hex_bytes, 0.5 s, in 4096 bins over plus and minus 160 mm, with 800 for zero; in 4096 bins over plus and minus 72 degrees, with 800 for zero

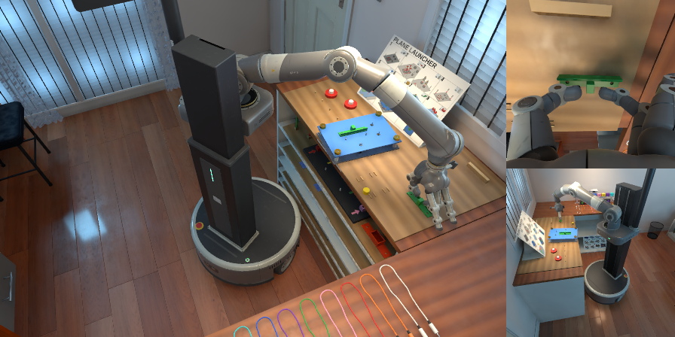R 545 1115 789, 2 100 -4, 37 -4 -93, 27, tips 0 -27 157, 30 122 159, 0 24 160, -30 124 157. Base. Camera 1955, -4 76 65, 100 5 0

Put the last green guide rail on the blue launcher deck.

8057FA895800800800D1F800800800800800800800800800800800800800800800
